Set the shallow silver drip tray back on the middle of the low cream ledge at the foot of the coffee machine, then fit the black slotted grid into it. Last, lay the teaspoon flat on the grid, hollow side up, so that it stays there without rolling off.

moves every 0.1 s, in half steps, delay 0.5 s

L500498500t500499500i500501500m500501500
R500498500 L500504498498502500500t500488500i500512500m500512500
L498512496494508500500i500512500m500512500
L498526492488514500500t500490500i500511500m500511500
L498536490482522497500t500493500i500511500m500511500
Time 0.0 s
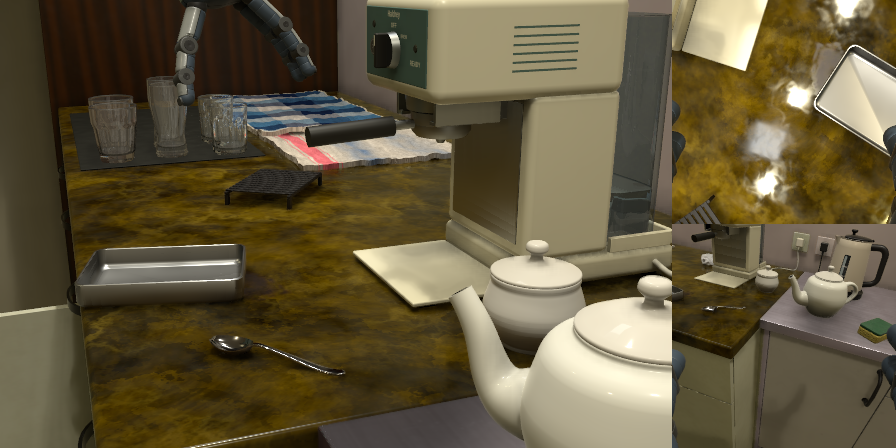C517 R423532313580518557559482422126t500425646i512574647m488574647e360520299 L474528477530593476418512443126t500575645i512426647m488426647e434480483

L498546488478528497500t500494500i500511500m500511500
L498552488476530497500t500494500i500511500m500511500
L498554486476532499500t500494500i500511500m500511500
L498556486474532499500t500493500i500511500m500511500
L498556486474532499500t500492500i500511500m500511500
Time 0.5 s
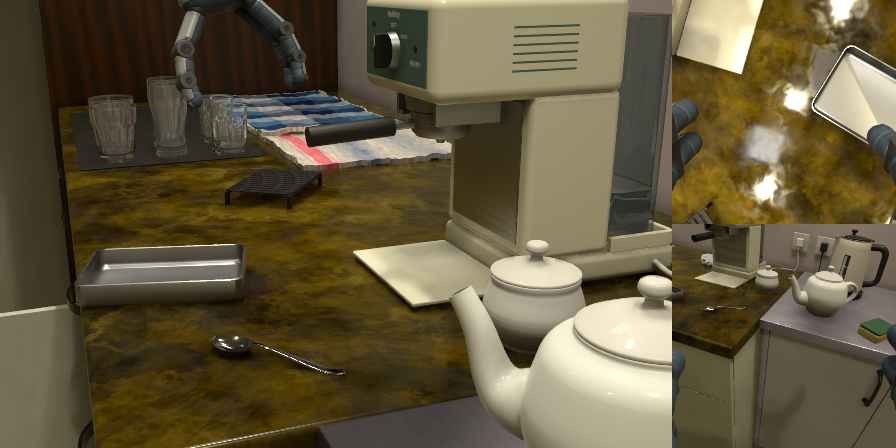C517 R423532313580518557559482422126t500425646i512574647m488574647e360520299 L474530476529592472416510446108t500563646i512438647m488438647e435482485

L499556484474532497500t500491500i500512500m500512500
L499558482474532497500t500491500i500512500m500512500
L499562480474532497500t500491500i500512500m500512500
L501570470478528499500t500492500i500512500m500512500
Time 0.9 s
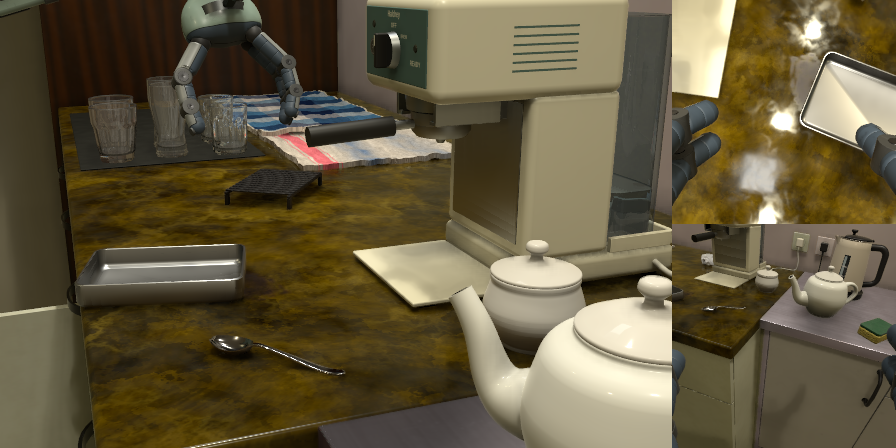C517 R423532313580518557559482422126t500425646i512574647m488574647e360520299 L474538474524587456408505460087t500556646i512452647m488452647e437492491

L501578456484520499500t500489499i500512499m500512499
L502574452490512500500t500488499i500506499m500506499
L501560456t500488500i500505500m500505500
L501538470t500488500
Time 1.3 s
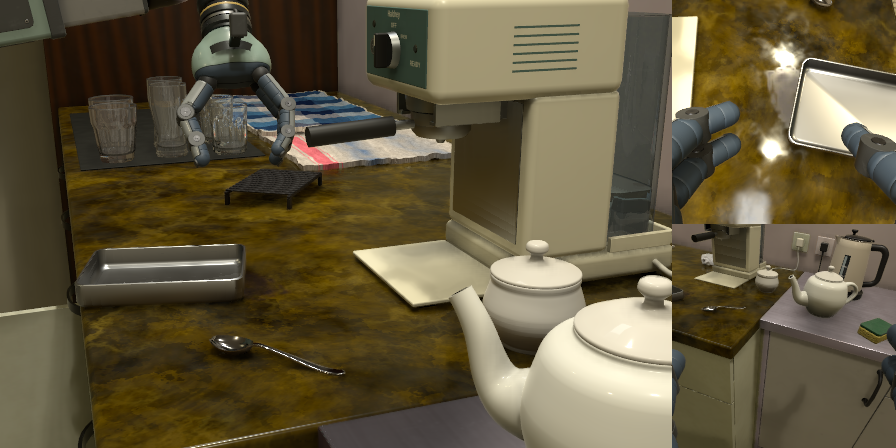C517 R423532313580518557559482422126t500425646i512574647m488574647e360520299 L473548471515578440402501478063t500546646i512465647m488465647e442503497

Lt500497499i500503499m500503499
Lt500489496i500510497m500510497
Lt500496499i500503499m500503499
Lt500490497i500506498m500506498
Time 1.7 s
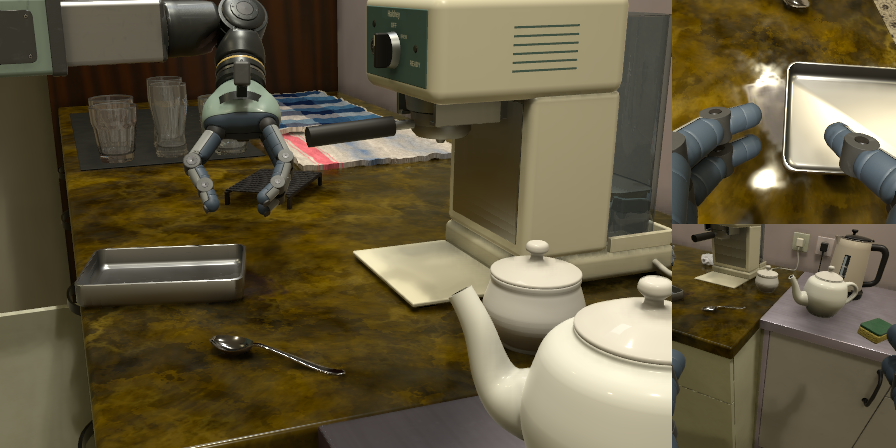C517 R423532313580518557559482422126t500425646i512574647m488574647e360520299 L474561464506571430400500491038t500533645i512478646m488478646e447517497

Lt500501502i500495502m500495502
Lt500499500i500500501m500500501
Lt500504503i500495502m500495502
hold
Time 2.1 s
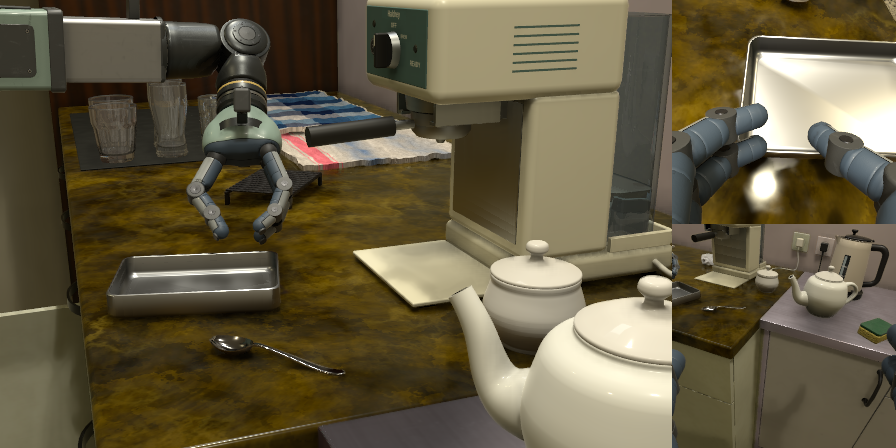C517 R423532313580518557559482422126t500425646i512574647m488574647e360520299 L474566461506571429400500492023t500523644i512483646m488483646e447521494

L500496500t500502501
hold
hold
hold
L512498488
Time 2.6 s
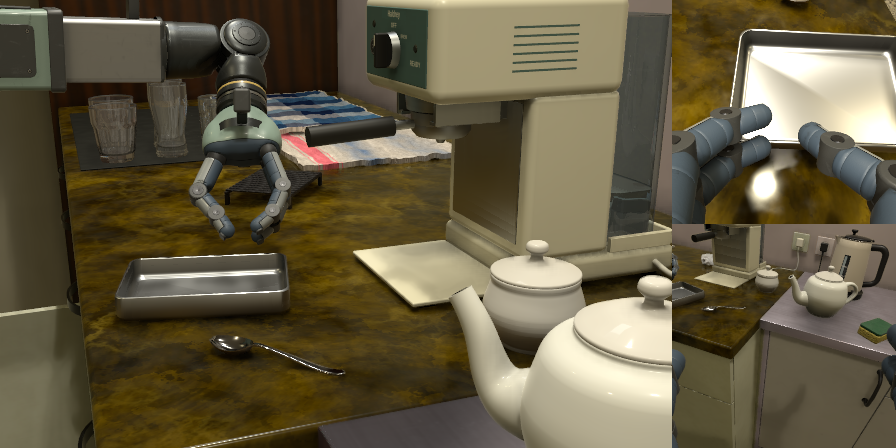C517 R423532313580518557559482422126t500425646i512574647m488574647e360520299 L474566461506571429400500492017t500518644i512484646m488484646e447521494

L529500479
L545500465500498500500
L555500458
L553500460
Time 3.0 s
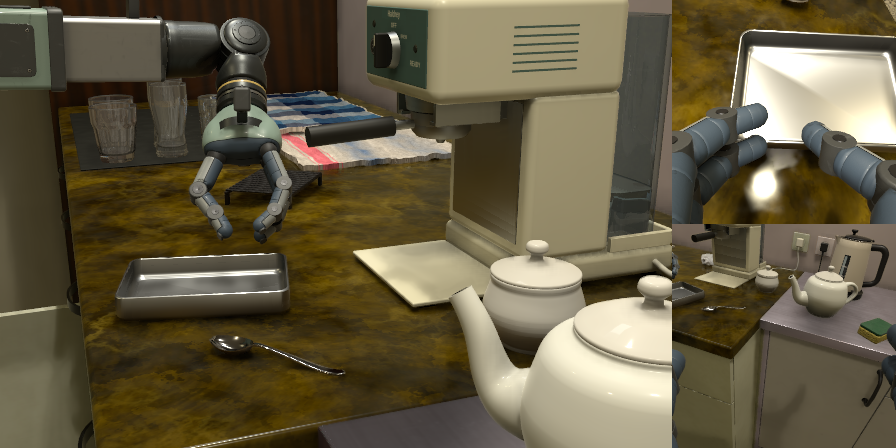C517 R423532313580518557559482422126t500425646i512574647m488574647e360520299 L474566461506571429400500492022t500520645i512481647m488481647e447521494

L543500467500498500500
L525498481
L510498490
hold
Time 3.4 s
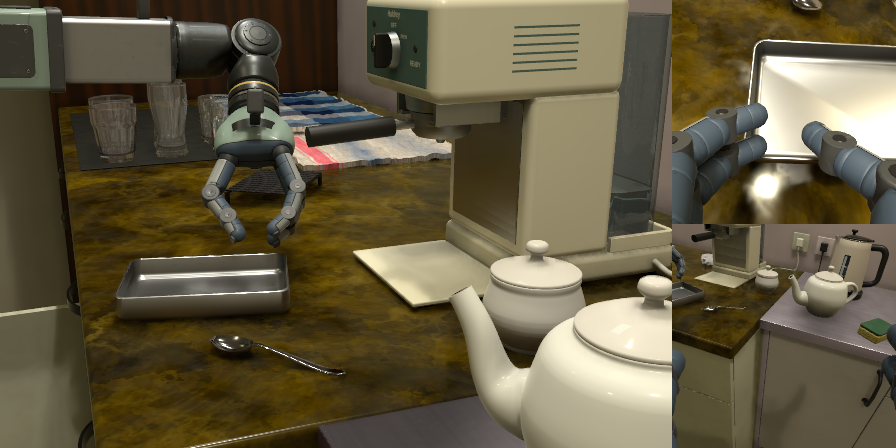C517 R423532313580518557559482422126t500425646i512574647m488574647e360520299 L479566457506571429400500492022t500520645i512481647m488481647e451521492

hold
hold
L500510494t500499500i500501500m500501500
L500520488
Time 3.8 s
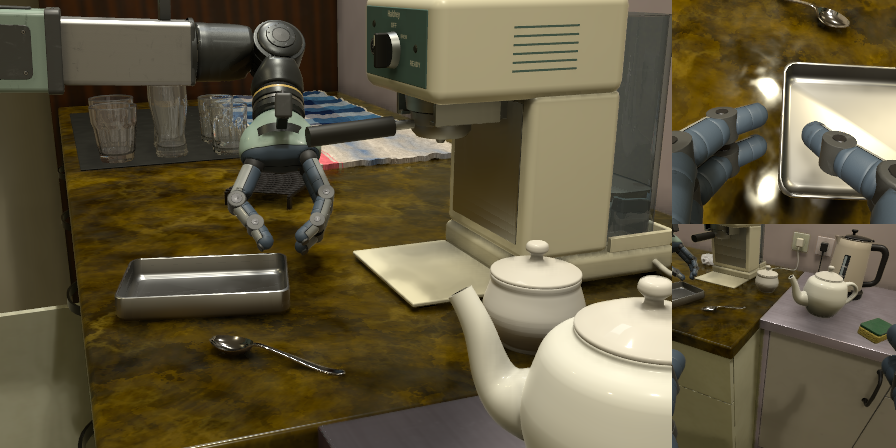C517 R423532313580518557559482422126t500425646i512574647m488574647e360520299 L486566452506571430400500491022t500520645i512481647m488481647e458521488

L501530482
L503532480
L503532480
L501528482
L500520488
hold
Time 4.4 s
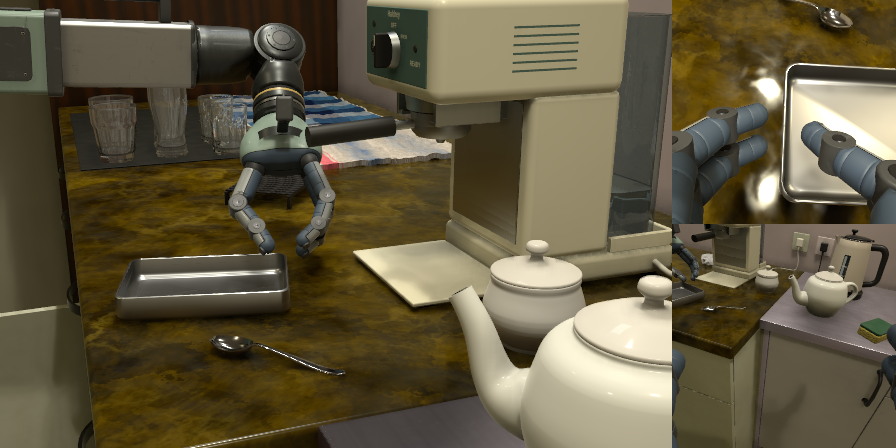C517 R423532313580518557559482422126t500425646i512574647m488574647e360520299 L486567451507571429400500490021t500520645i512482647m488482647e458522487

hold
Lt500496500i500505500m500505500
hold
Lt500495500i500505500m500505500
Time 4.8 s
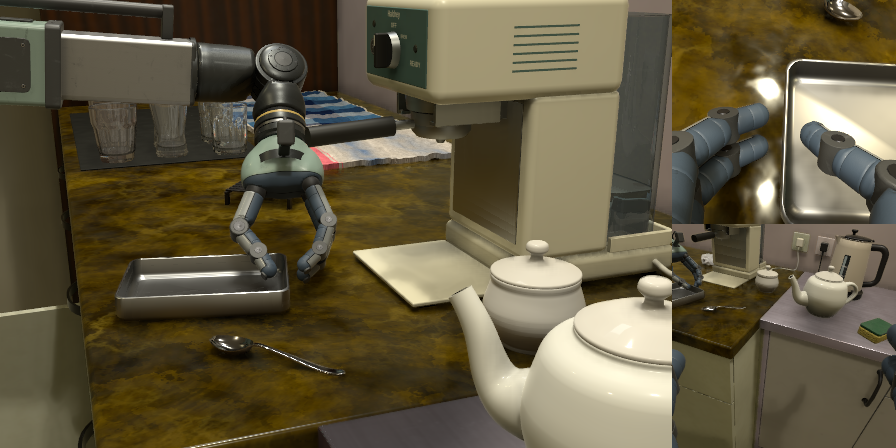C517 R423532313580518557559482422126t500425646i512574647m488574647e360520299 L486573448507571429400500491020t500519645i512482647m488482647e458527484

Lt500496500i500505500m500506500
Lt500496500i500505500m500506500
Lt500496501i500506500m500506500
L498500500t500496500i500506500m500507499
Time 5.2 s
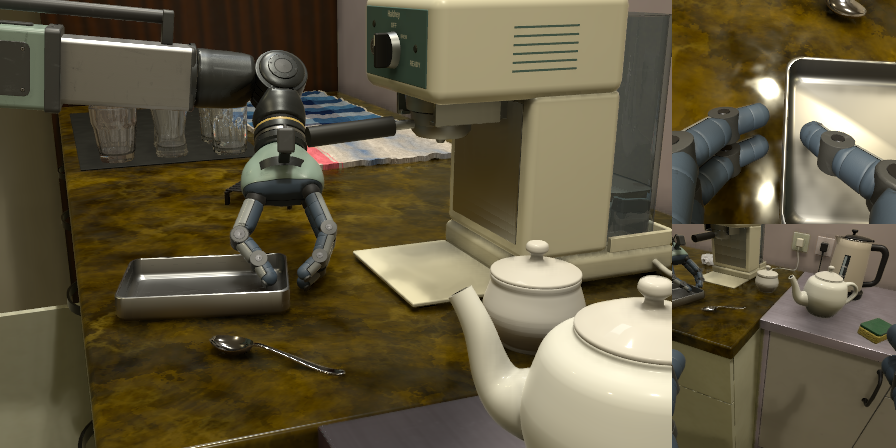C517 R423532313580518557559482422126t500425646i512574647m488574647e360520299 L486574447507571429400500490019t500519645i512483647m488483647e458528484

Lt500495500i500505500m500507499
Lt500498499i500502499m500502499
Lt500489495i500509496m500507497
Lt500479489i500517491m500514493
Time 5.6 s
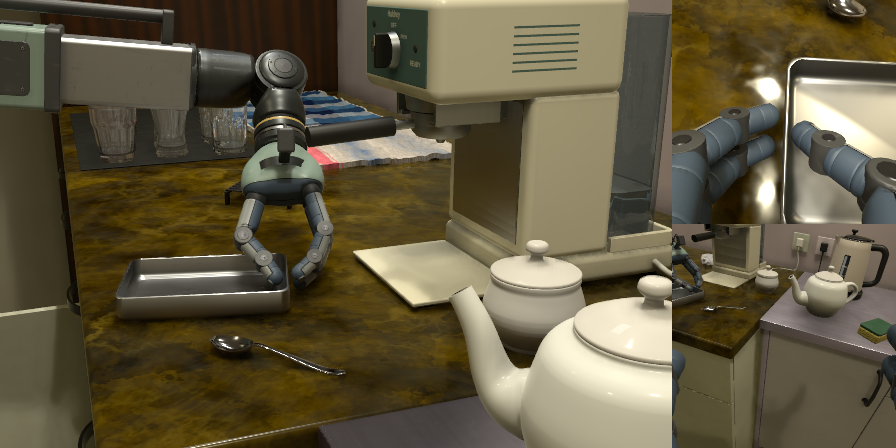C517 R423532313580518557559482422126t500425646i512574647m488574647e360520299 L486574447507571430400500490007t500513645i512489647m488487647e458528484

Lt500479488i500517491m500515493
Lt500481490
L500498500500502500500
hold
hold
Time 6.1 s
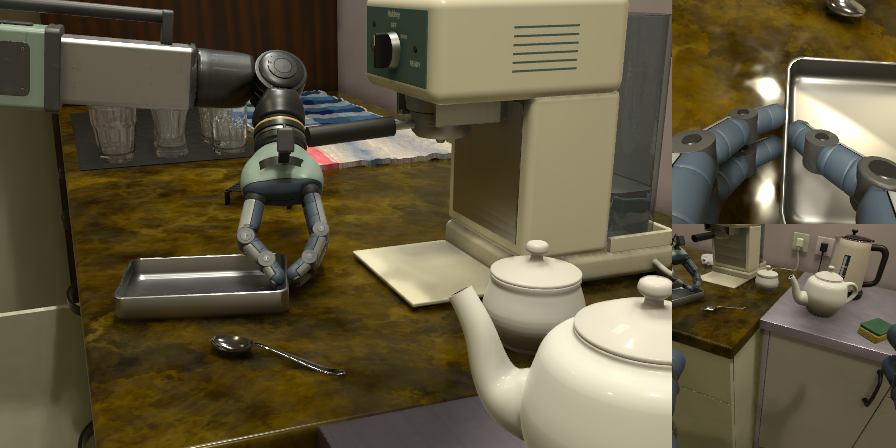C517 R423532313580518557559482422126t500425646i512574647m488574647e360520299 L486574447507571430400500490000t500509646i512493647m488493647e458528484

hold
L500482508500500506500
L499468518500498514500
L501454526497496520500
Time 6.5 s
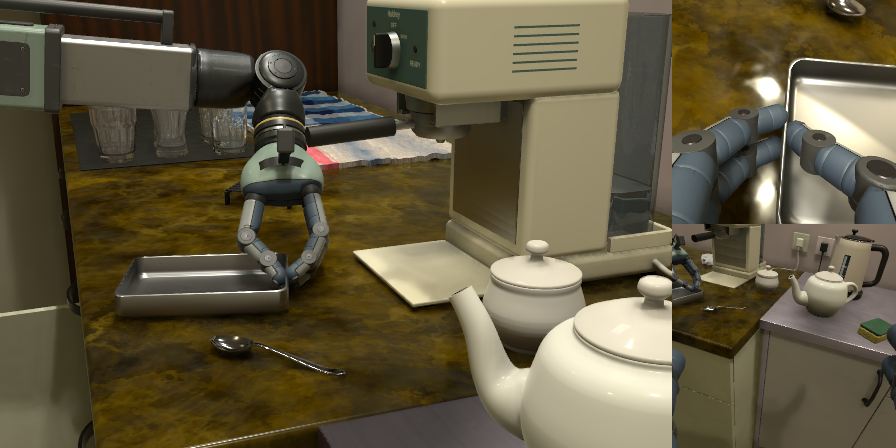C517 R423532313580518557559482422126t500425646i512574647m488574647e360520299 L486574447507571429400500491000t500508645i512494647m488493646e458528484

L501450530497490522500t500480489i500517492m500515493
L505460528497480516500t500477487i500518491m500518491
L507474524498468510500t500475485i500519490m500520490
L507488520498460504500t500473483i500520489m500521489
